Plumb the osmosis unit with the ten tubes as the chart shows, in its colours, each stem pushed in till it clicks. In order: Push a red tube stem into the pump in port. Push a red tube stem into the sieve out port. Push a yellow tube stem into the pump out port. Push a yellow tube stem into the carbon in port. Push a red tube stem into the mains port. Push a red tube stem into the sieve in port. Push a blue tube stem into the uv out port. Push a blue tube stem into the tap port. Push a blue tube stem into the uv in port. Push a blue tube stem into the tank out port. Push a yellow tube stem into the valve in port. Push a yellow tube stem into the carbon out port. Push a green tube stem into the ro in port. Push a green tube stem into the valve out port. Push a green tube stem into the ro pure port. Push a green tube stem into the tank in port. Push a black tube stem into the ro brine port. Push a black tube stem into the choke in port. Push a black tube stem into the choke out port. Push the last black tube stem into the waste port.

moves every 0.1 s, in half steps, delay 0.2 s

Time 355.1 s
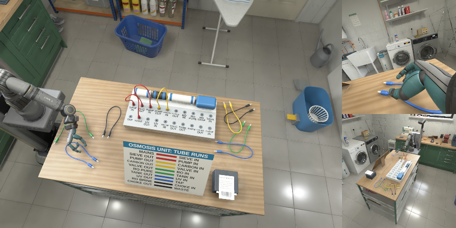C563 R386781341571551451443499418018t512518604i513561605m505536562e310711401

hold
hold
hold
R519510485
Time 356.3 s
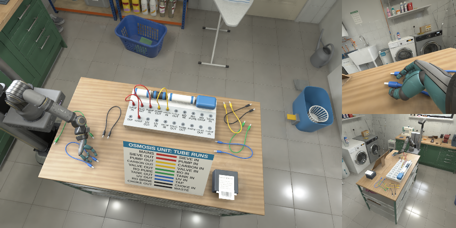C563 R396794333572550451444500417018t512518604i513561605m505536562e322719395

R500504500
Rt500501500i500499500
Rt500507499i501492499m500500499
Rt500513498i501486497m500500497
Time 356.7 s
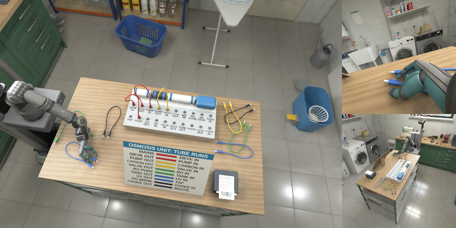C563 R396794333572550451444500417018t513518604i513561605m505536562e322720395

Rt501516497i502485496
Rt500509498i501492498m500500497
Rt499502500i500500501m500500497
Rt498495502i498506502
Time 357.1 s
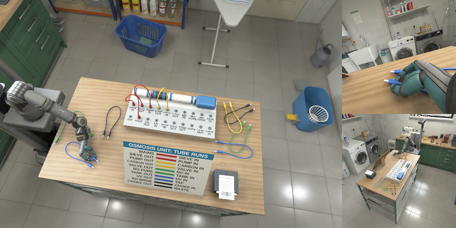C563 R396795333572550451444500417003t514528603i514550603m505536559e322720395

Rt499500500i499500500
Rt499505499i500494499m500501498
Rt500511497i501489497
Rt500512496i502488496m500500498
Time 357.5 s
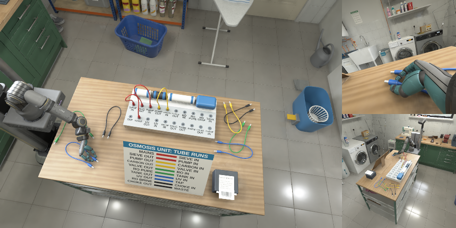C563 R396795333572550451444500417004t514527604i513551604m505537557e322720395

Rt500514496i502486495m500500498
Rt501515495i503484494
Rt500513496i502487495m500501498
Rt501515494i503485494
Rt500508497i501491497
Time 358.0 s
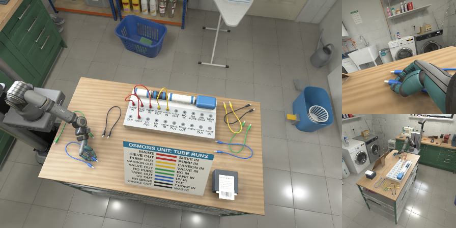C563 R396795333572550451444500417002t514529604i514550605m505537554e322720395

Rt500510496i501490496
Rt500506498i500493497
R501496498
R502476494
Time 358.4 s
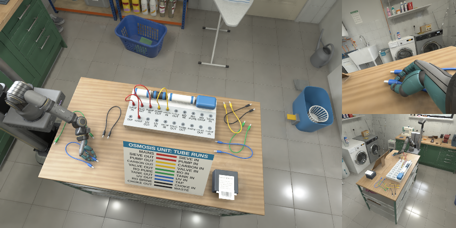C563 R396795333572550451444500417003t514529603i514550605m505538553e322720395

R498456487i501493498
R477444477
R451448474
R416466489
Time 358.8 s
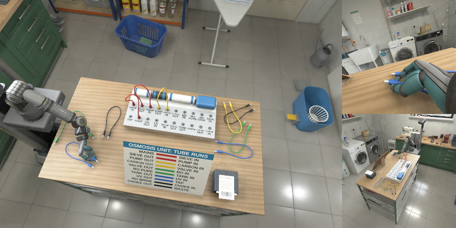C563 R396790331572550451444500417003t514529603i514551604m505538553e319717395

R395482510500504500500
R395496524497514495500
R416500526494528492500t500509497i501490497
R446502520489544487500t501512496i502488496
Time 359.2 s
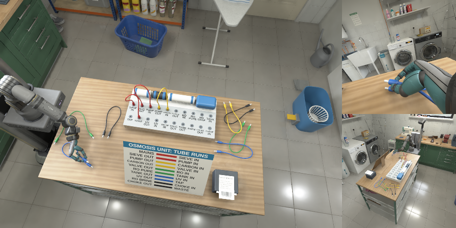C563 R382784330571550451443500418003t514529603i514551605m505538553e308710400

R469504514488556484500t501514495i502486494
R480506513487562482500t501516494i502484493
R480506513487564482500t502518493i503482492
R473504515487564482500t502519492
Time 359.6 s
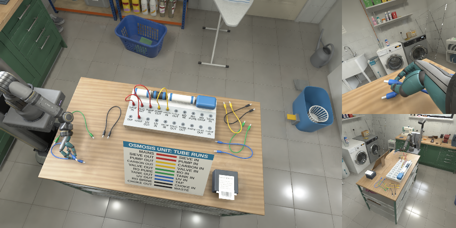C563 R371784333560541431424501435002t514529603i514550604m505538553e313712400

R470504517488564482500i502481492
R465504515491564481500i498481491
R462504516493564481500
R456502515493564481500
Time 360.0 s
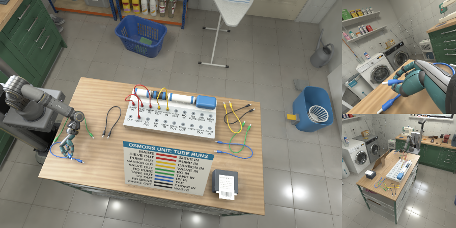C563 R366785335532529410405508468000t510530603i521548604m505538553e322718399

R454502516494564484500t506519493
R449502517494564484500e515522477
R445502518497564482500
R441502519499564483500
